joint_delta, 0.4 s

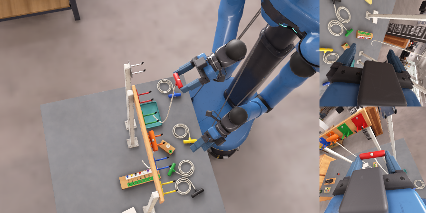R joints -46 51 122 -55 -111 22, 541 22 628, 90 -17 -41, -29 -93 -25, 69. L joints 2 2 136 1 -87 80, 543 227 313, 77 1 -64, 63 -16 76, 94. Torso joints 723. Base. Camera 969 379 1804, -24 -25 -94, -82 57 6

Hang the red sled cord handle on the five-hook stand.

R510607308446533443489 L500500503500497499501 B500500500
